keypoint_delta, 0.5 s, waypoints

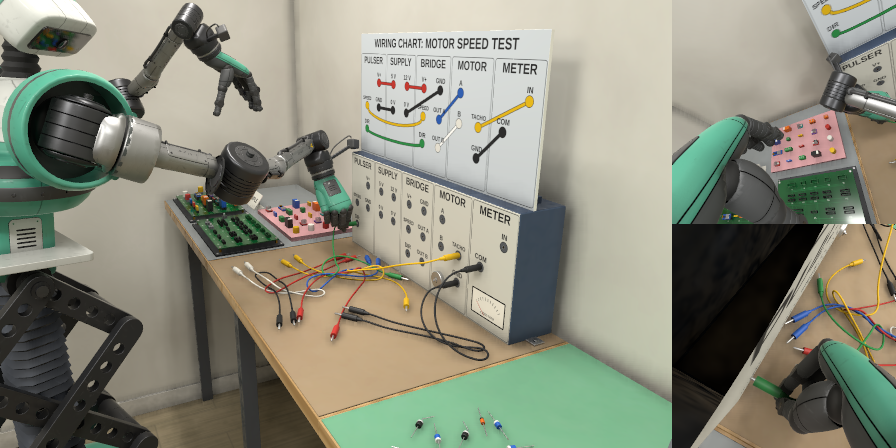R 11 451 1372, 5 92 40, 45 34 -83, 0, tips 11 45 122, 16 53 126, 7 45 62, -11 42 56, -22 42 51. L -233 155 1364, 1 100 0, -70 1 -71, 96, tips 15 12 123, 21 -106 124, 4 -106 125, -13 -107 122, -28 -104 102. Base. Camera 510, 0 31 95, 100 1 0

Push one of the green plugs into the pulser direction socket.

R512497506500498505505501498t507524488i506469483m500500500r500500500l500500500 L504502503499500499499500499 B500500500
